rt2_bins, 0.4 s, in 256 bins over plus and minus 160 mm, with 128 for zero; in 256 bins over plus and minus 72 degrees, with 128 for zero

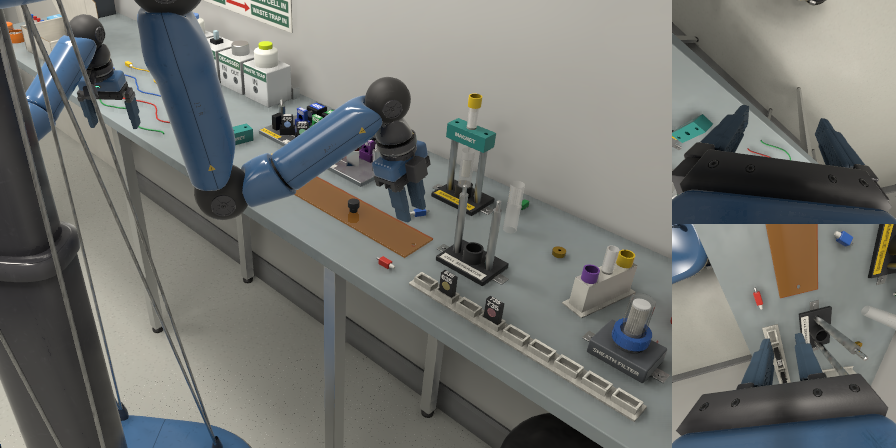R 186 -583 144, 7 -23 -97, 77 -60 20, 32. L 504 118 122, 15 -4 -99, 0 100 -4, 94. Base. Camera -876 -576 824, 82 10 -56, 13 -99 0

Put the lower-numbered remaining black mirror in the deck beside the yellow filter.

0 90 87 103 142 133 128 168 128 128 128 128 128 128 0 128 128 128
